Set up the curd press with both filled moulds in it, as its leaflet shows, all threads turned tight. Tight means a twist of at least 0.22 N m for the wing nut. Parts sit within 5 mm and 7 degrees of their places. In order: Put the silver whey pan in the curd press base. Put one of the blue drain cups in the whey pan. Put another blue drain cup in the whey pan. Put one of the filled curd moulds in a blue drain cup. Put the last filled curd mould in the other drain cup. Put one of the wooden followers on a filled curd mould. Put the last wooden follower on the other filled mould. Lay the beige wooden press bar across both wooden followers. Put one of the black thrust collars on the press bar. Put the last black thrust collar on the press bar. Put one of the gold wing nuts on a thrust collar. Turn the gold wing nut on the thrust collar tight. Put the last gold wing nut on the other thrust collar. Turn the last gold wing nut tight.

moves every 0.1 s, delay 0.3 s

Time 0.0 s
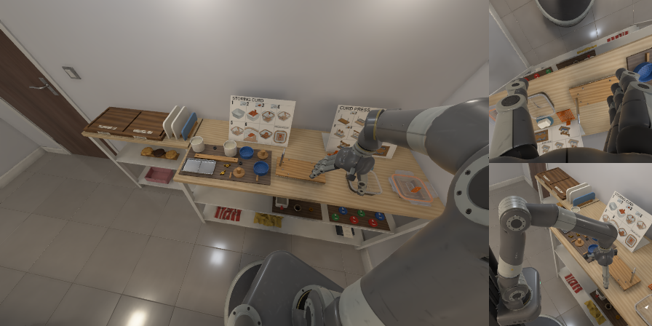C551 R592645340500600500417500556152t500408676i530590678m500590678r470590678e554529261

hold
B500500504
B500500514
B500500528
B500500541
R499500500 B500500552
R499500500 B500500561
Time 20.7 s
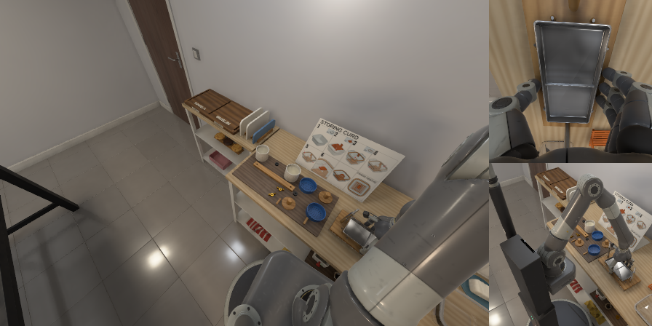C551 R638700296501600499571500570112t500431676i530566678m500566678r470566678e586547284

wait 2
R499492500t500503500i500499500m500499500r500499500
R498484501500499500500t500511501i500494501m500495501r500494501
R495476503500497500500t500503500i500498500m500499500r500498500
R490470506500496500500t500511500i500494500m500495500r500494500
R480468513500496500500t500498499i500499499m500499499r500500499
R471470519499495500500t500503500i500497500m500497500r500497500
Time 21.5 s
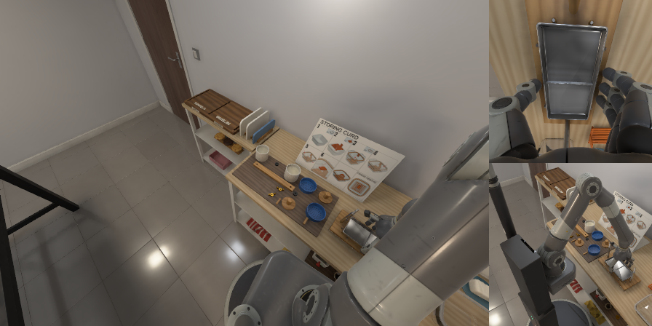C551 R637696297501600499571500571107t500434676i530565678m500565678r470564678e583545282

R464478524499494501500t500495500i500502500m500501500r500502500
R461486527500495501500t500497500
R459492528500495501500
R458497528500494501500e478497502
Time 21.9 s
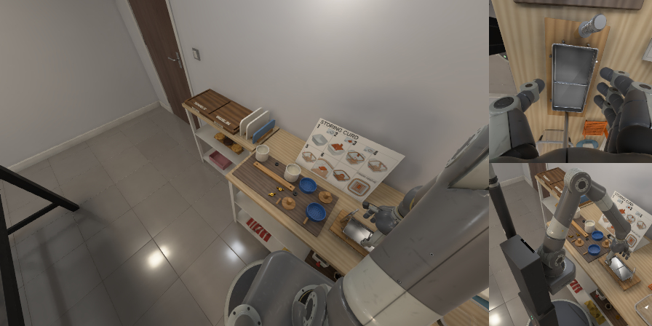C551 R629683302501600500566499575100t500438676i530561678m500562678r470561678e571537276

R458502528500494500500e481500506
R459505528500494500500
R462509526500495501500
R465512523500495501500
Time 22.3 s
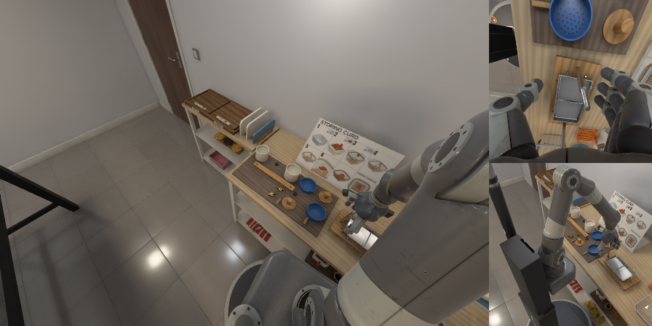C551 R611678314501600500559500581103t500436676i530562678m500562678r470562678e561534274

R472514519501496501500
R480514514501497501500
R489512507
R495510503501499500500
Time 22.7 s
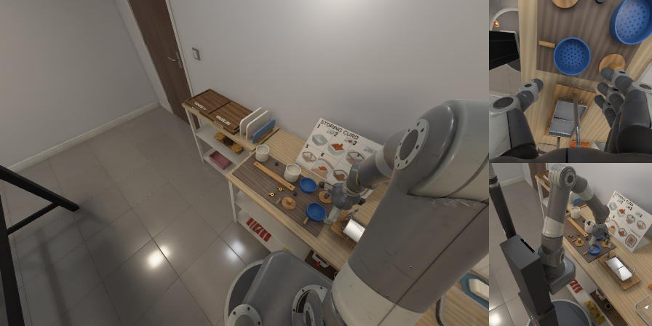C551 R594682326501600499552500585103t500436676i530563678m500562678r470562678e555536279

R498505501
R500501500500499500500
hold
R500500500
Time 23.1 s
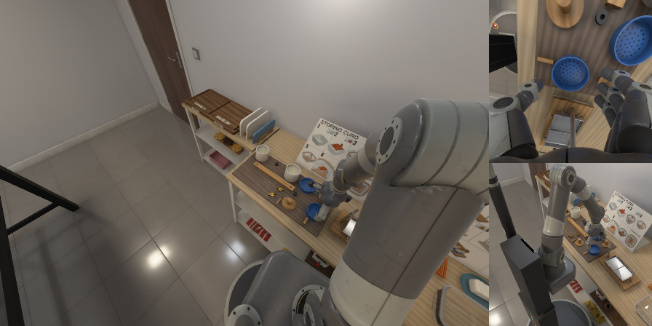C551 R588688330500600500550500587103t500436676i530563678m500562678r470562678e554538284

hold
hold
hold
hold
R500508499
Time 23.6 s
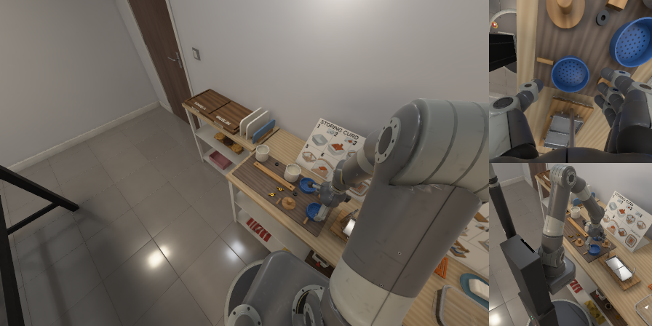C551 R588688330500600500549500587103t500436676i530563678m500562678r470562678e554538284

R500517499
R500523500
R500523500
R500519500
R500513500
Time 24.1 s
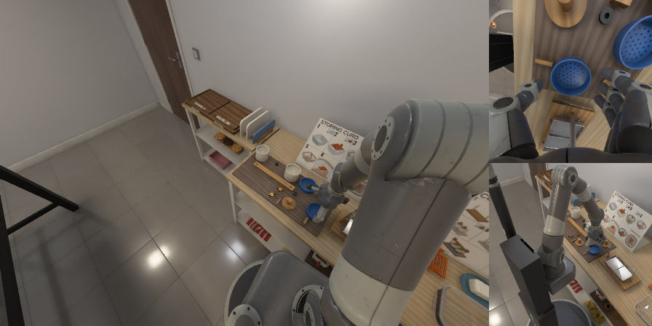C551 R588693330500600500549500587103t500436676i530563678m500562678r470562678e555540287

R500506499
hold
hold
hold
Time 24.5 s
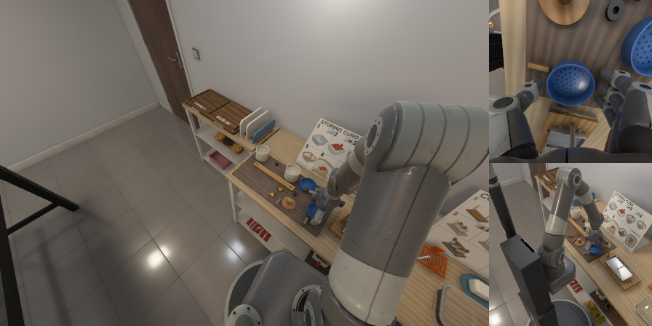C551 R588701330500600499549500587103t500436676i530563678m500562678r470562678e558545293

Rt500505500i500496500m500496500r500496500
Rt500513500i500488500m500489500r500488500
Rt500512500i500488500m500488500r500488500
Ri500495500m500490500r500495500
Rt500493500i500495500m500501500r500496500
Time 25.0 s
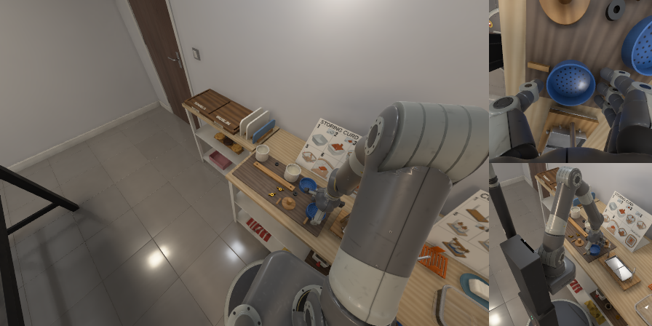C551 R588701330500600500549500587099t500438676i530561678m500560678r470560678e558545293

Rt500503500m500495500r500496500
Rt500515499i500491500m500490500r500491500
Rt500528496i500486498m500483498r500485498
Rm500482498
